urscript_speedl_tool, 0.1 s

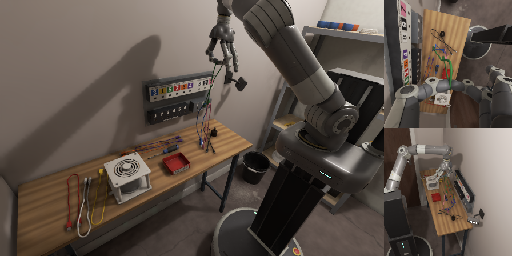R 140 227 932, -2 100 -6, 69 -3 -72, 0, tips 0 -8 155, 30 94 177, 0 13 157, -30 94 177. Base. Camera 1562, 4 55 84, 100 -7 0

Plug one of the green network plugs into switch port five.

speedl(in_tool([0.012, 0.006, -0.005, 0.00, 0.00, 0.00]), a=5)
rq_move(254)
set_thumb([0.000, 0.000, 0.000])
set_index([0.000, 0.000, 0.000])
set_middle([0.000, 0.000, 0.000])
set_ring([0.000, 0.000, 0.000])
set_base([0.000, 0.000, 0.00])
